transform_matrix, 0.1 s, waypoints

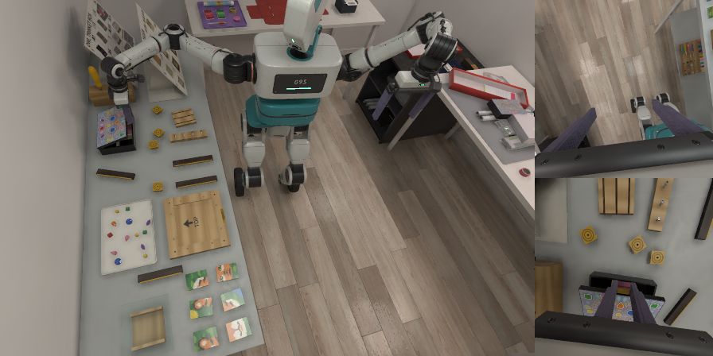R 54 -696 111, 1 -5 -100, 99 13 0, 28. L 379 276 424, 0 0 -100, 0 -100 0, 128. Base. Camera 1001 -331 1121, -50 16 -85, 14 98 10
right matrix: -0.128 0.992 0.007 0.054 0.990 0.128 -0.054 -0.696 -0.055 0.000 -0.998 0.111; gripper: 0.028
left matrix: 1.000 -0.002 -0.001 0.379 -0.002 -1.000 -0.001 0.276 -0.001 0.001 -1.000 0.424; gripper: 0.128
base: 0.000 0.000 0.000

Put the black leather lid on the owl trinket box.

right matrix: -0.124 0.992 0.005 0.055 0.991 0.124 -0.050 -0.691 -0.051 -0.001 -0.999 0.086; gripper: 0.023
left matrix: 1.000 -0.002 0.000 0.378 -0.002 -1.000 0.000 0.275 0.000 0.000 -1.000 0.425
